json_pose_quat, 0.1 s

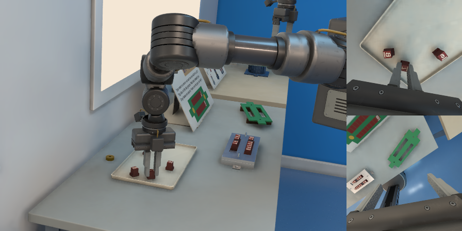R 466 -341 333, 0 0 -100, 0 -100 0, 110. L 472 402 27, 0 0 -100, -57 -82 0, 15. Camera -222 1287 561, 55 -77 -31, -80 -60 7
{"right": {"position": [0.466, -0.341, 0.333], "rotation": [0.000, -1.000, 0.000, 0.000], "gripper": 0.110}, "left": {"position": [0.472, 0.402, 0.027], "rotation": [0.000, 0.954, -0.300, -0.002], "gripper": 0.015}}

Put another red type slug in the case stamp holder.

{"left": {"position": [0.472, 0.401, 0.046], "gripper": 0.010}}
